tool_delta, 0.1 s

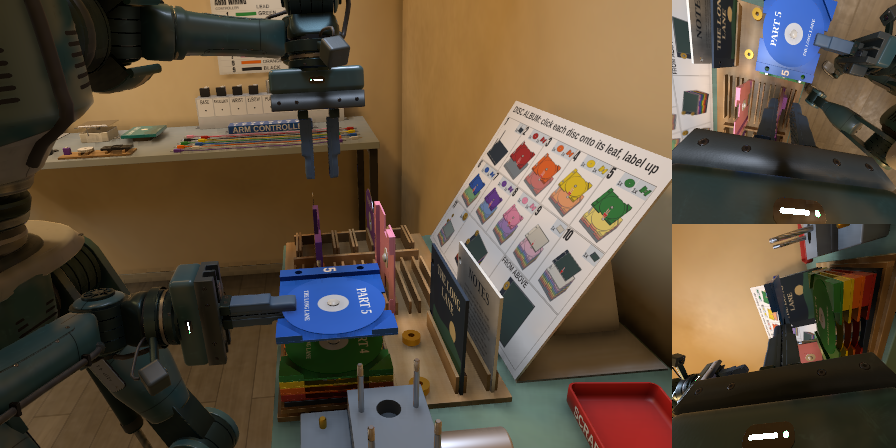R -71 308 490, 100 0 7, 0 100 1, 0. L -26 177 604, 1 99 -14, -100 0 -7, 18. Base. Camera 421, -2 39 92, 100 5 0

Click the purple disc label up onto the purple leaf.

R498500500500500500501 L487494501500499500500 B500500500
